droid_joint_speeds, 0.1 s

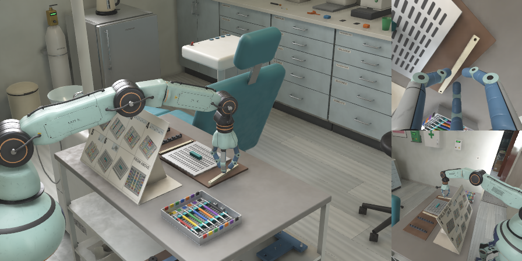R joints 19 66 38 2 71 60, 652 -227 47, -1 0 -100, 18 -98 0, 25, tips 0 -21 146, 18 10 147, -18 11 147. Torso joints 305. Base. Camera -466 -1467 1015, 56 70 -44, 77 -63 -3

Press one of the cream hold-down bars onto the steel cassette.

[0.00, 0.05, -0.01, 0.00, -0.04, 0.00, 0.82, 0.000, 0.000, 0.000, 0.000, 0.000, 0.000, 0.000, 0.000, 0.000, 0.000, 0.000, 0.000, 0.00]
